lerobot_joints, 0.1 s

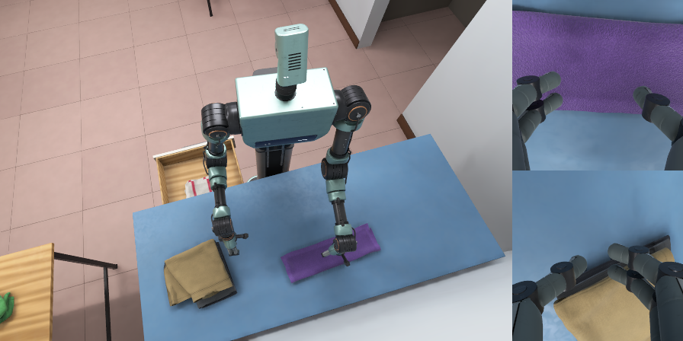R joints -9 10 107 14 -85 4, 418 -262 952, 21 8 -97, 98 -2 21, 20, tips 0 -19 145, 12 18 146, -12 18 147. L joints 14 -4 69 -4 -83 104, 487 204 879, 0 0 -100, 22 -98 0, 70, tips 0 44 145, 12 -43 146, -12 -43 146. Torso joints 937. Base. Camera 639 -141 2301, -40 2 -91, 12 99 -4
{"right_j1.pos": -9.1, "right_j2.pos": 9.6, "right_j3.pos": 106.9, "right_j4.pos": 13.6, "right_j5.pos": -85.0, "right_j6.pos": 3.6, "right_grip.pos": 16, "right_thumb_x.pos": 0.0, "right_thumb_y.pos": -19.2, "right_thumb_z.pos": 145.4, "right_index_x.pos": 11.5, "right_index_y.pos": 18.0, "right_index_z.pos": 146.5, "right_middle_x.pos": -11.5, "right_middle_y.pos": 17.6, "right_middle_z.pos": 146.8, "left_j1.pos": 13.9, "left_j2.pos": -4.2, "left_j3.pos": 69.0, "left_j4.pos": -4.2, "left_j5.pos": -82.7, "left_j6.pos": 104.2, "left_grip.pos": 55, "left_thumb_x.pos": 0.0, "left_thumb_y.pos": 43.9, "left_thumb_z.pos": 145.2, "left_index_x.pos": 11.5, "left_index_y.pos": -42.9, "left_index_z.pos": 146.2, "left_middle_x.pos": -11.5, "left_middle_y.pos": -42.7, "left_middle_z.pos": 146.4, "t1.pos": 936.6, "forward.pos": 0.0, "left.pos": 0.0, "turn_left.pos": 0.0}

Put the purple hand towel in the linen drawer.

{"right_j1.pos": -9.1, "right_j2.pos": 9.6, "right_j3.pos": 106.8, "right_j4.pos": 13.6, "right_j5.pos": -84.9, "right_j6.pos": 3.6, "right_grip.pos": 16, "right_thumb_x.pos": 0.0, "right_thumb_y.pos": -19.2, "right_thumb_z.pos": 145.8, "right_index_x.pos": 11.5, "right_index_y.pos": 18.5, "right_index_z.pos": 146.9, "right_middle_x.pos": -11.5, "right_middle_y.pos": 17.9, "right_middle_z.pos": 146.9, "left_j1.pos": 14.2, "left_j2.pos": -4.2, "left_j3.pos": 67.4, "left_j4.pos": -4.2, "left_j5.pos": -81.4, "left_j6.pos": 104.3, "left_grip.pos": 56, "left_thumb_x.pos": 0.0, "left_thumb_y.pos": 44.6, "left_thumb_z.pos": 145.1, "left_index_x.pos": 11.5, "left_index_y.pos": -43.2, "left_index_z.pos": 146.2, "left_middle_x.pos": -11.5, "left_middle_y.pos": -42.6, "left_middle_z.pos": 146.4, "t1.pos": 936.6, "forward.pos": -0.1, "left.pos": 0.2, "turn_left.pos": 0.0}
